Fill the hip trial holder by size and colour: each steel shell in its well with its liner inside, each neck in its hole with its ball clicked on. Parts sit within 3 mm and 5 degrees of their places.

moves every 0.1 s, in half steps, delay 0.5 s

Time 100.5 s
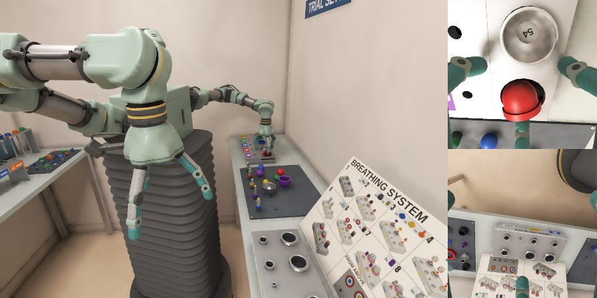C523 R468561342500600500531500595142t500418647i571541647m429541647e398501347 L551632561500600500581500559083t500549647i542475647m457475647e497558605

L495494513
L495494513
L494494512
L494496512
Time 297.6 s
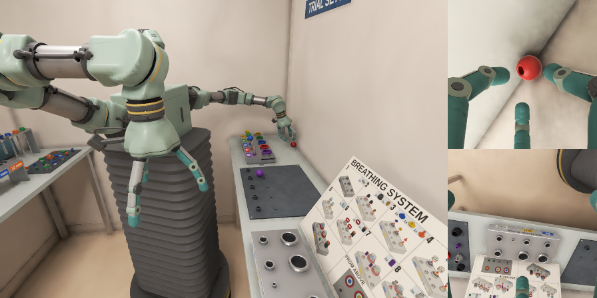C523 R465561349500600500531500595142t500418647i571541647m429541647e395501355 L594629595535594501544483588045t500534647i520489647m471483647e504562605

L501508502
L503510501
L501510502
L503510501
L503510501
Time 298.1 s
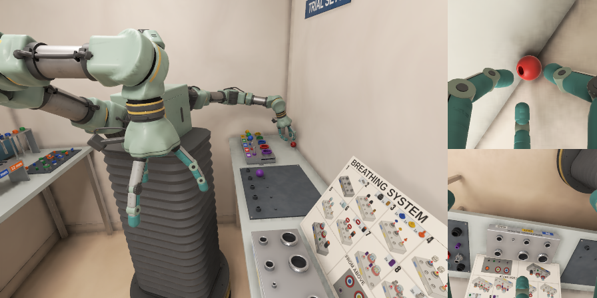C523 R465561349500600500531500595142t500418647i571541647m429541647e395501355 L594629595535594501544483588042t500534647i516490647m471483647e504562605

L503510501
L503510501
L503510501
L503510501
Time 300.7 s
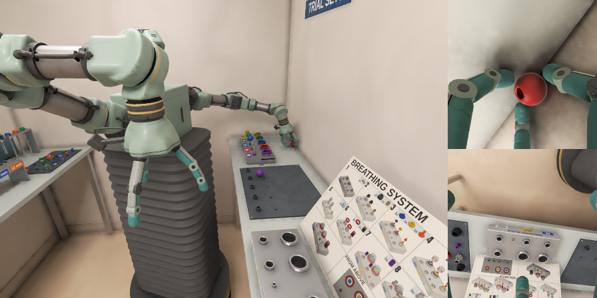C523 R465561349500600500531500595142t500418647i571541647m429541647e395501355 L598641595535594501544483588038t500531647i514491647m473484647e509569600

Lt500490496i487508492m513508494
L496492501m512508494
L493484500i488506493
L487478499500496500500i488506493
L478480496499492503500
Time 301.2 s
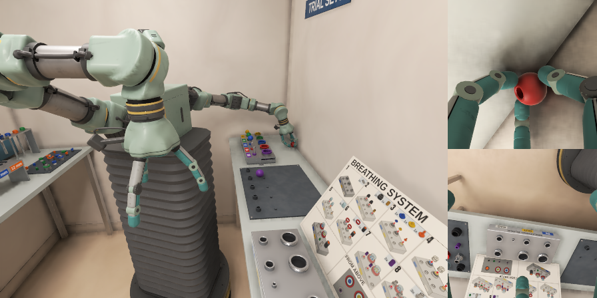C523 R465561349500600500531500595142t500418647i571541647m429541647e395501355 L598641595535594501544483588030t500528647i512493648m476486648e509569600

L471484493496482508500
L468488493495474513500e506484501
L471490493493466517500
L473494492492462520500
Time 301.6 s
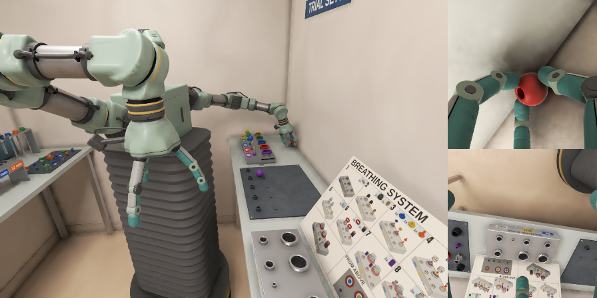C523 R465561349500600500531500595142t500418647i571541647m429541647e395501355 L598640595535594501544483588028t500527647i511494646m478486646e508568600

L474496494492460520500
L475498493492462520500
L481496496494462519500
L482498498494462519500
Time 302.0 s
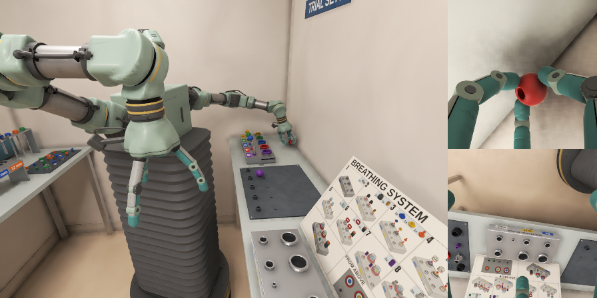C523 R465561349500600500531500595142t500418647i571541647m429541647e395501355 L593637595531595502535486592028t500527647i511494646m477487646e506566602

L485498496494464519500
L488500496493466517500
L491498497493472515500
L492498498495476511500
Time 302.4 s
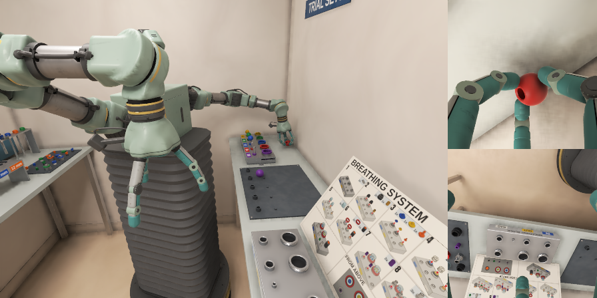C523 R465561349500600500531500595142t500418647i571541647m429541647e395501355 L588637593518598503514494599028t500527647i511494646m477487646e509564600

L494496499497484507500t500490496i489505494m511508495
hold
hold
hold
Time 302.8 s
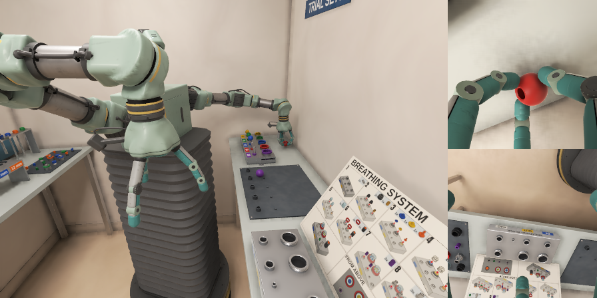C523 R465561349500600500531500595142t500418647i571541647m429541647e395501355 L586637593506600502491499600028t500527647i510494646m477487646e513565597

Lt500492497i491504496m509507496
hold
L497498502
hold
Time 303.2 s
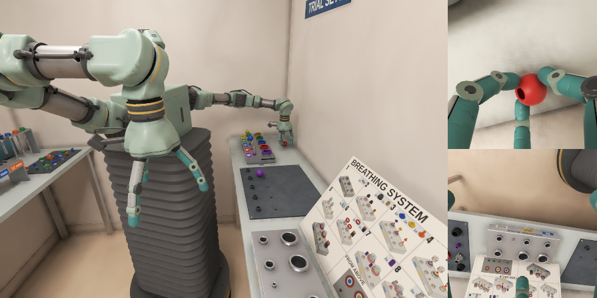C523 R465561349500600500531500595142t500418647i571541647m429541647e395501355 L585637592501600500479500598028t500527646i510494646m477487646e515565595

hold
hold
L497502499
L497506499
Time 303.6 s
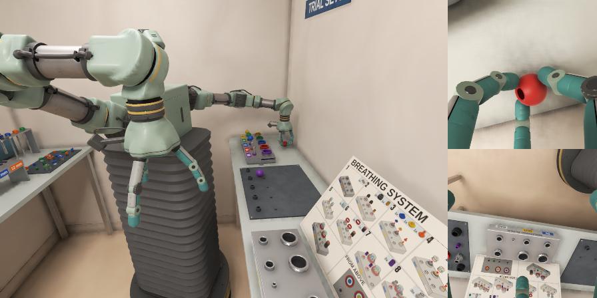C523 R465561349500600500531500595142t500418647i571541647m429541647e395501355 L585637592501600500479500598028t500527646i510494647m477487647e515565594

L497506499
L497504499
hold
hold
hold
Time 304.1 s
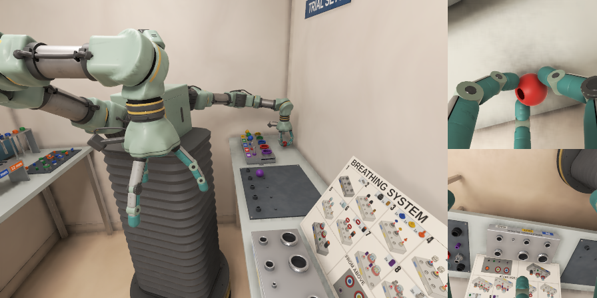C523 R465561349500600500531500595142t500418647i571541647m429541647e395501355 L585638593501600500479500598028t500527646i510494647m477487647e515565595

Lt500494498i494504497m507505497
Lt500498499i498501499m502502499
Lt500501500i501500500m499500500
Lt500502500i502499500m498499500
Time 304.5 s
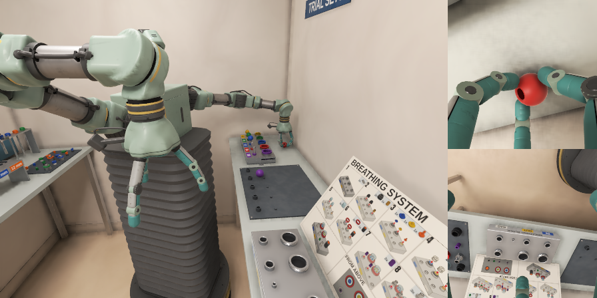C523 R465561349500600500531500595142t500418647i571541647m429541647e395501355 L584639593500600500479500598028t500527646i510494647m477487647e515566594

Lt500503500i503498500m498498500
Lt500504500i504498500m497498500
Lt500505500i512493500m496498500
Lt500501500i514492500m499500500
Lt500499500
Lt500498500
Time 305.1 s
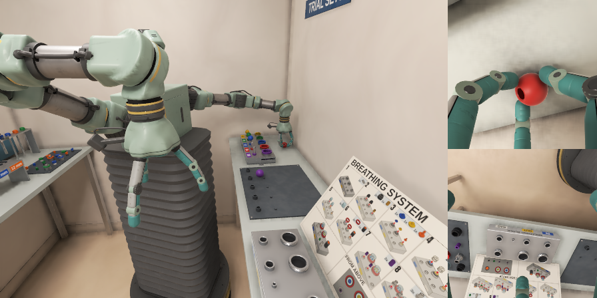C523 R465561349500600500531500595142t500418647i571541647m429541647e395501355 L584639593501600500479500598032t500529646i512493647m475486647e515566594

hold
L498498501
L500498500500498500500
L501498502500494500500
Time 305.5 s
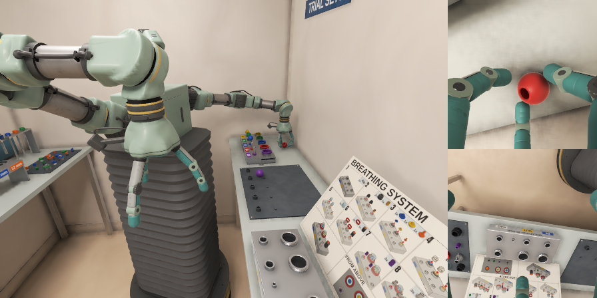C523 R465561349500600500531500595142t500418647i571541647m429541647e395501355 L584639593501600500479500598045t500534646i521488647m472484647e515566594

L501498502500490500500
L502500503500484500500
L502502503500480500500
L502502503500476500500
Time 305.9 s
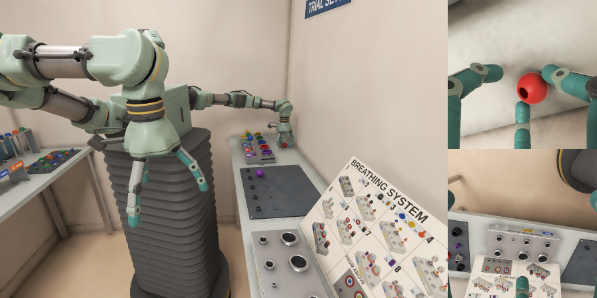C523 R465561349500600500531500595142t500418647i571541647m429541647e395501355 L584639593501600500479500598048t500532646i527484647m472484647e515566594

L502502503500476500500
L502502503500476500500
L503502505500476500500
L503500505500476500500
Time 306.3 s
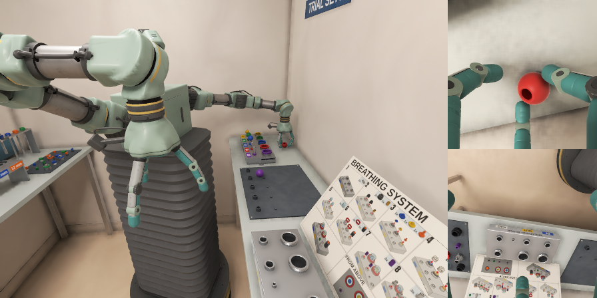C523 R465561349500600500531500595142t500418647i571541647m429541647e395501355 L585639593500600500474500597048t500532646i527484647m472484647e516566593

L503500505500476500500
L502500503500476500500
L502500503500478500500
L501500502500484500500
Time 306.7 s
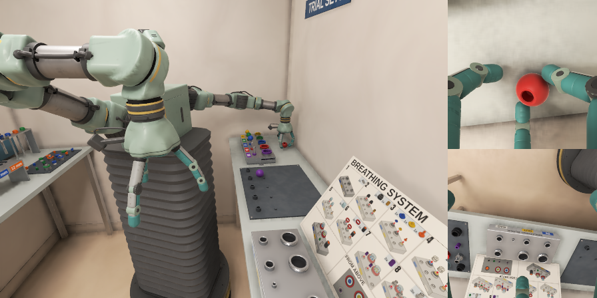C523 R465561349500600500531500595142t500418647i571541647m429541647e395501355 L586640594500600500460500592048t500532646i527484647m472484647e517567592

hold
hold
hold
Lt500494500i504498500m504502500
